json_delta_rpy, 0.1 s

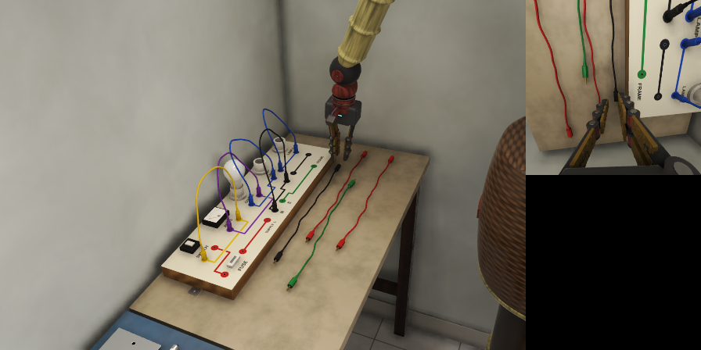R 619 -235 67, 9 -10 -99, 100 -1 9, 20. Base. Camera 145 1004 878, 43 -71 -55, -88 -46 -9

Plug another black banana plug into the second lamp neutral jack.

{"arm": {"position": {"x": 0.5, "y": -0.1, "z": -4.0}, "rotation": {"roll": 0.0, "pitch": 0.0, "yaw": 0.3}}}
